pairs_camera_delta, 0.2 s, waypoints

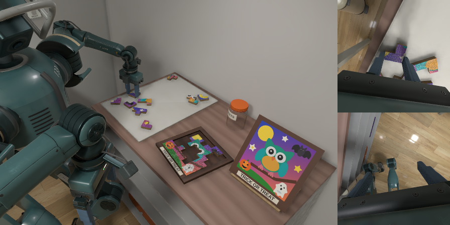R -148 186 585, -1 79 61, -20 60 -77, 110. L -179 -97 1320, -1 79 62, 83 35 -43, 44. Base. Camera 756, 1 -79 -61

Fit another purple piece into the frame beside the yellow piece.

L: position x=+1 y=-10 z=-8 rotation rx=+0.0 ry=+0.0 rz=+0.1 grip=-3 | base forward=+0 left=+0 turn_left=+0.0
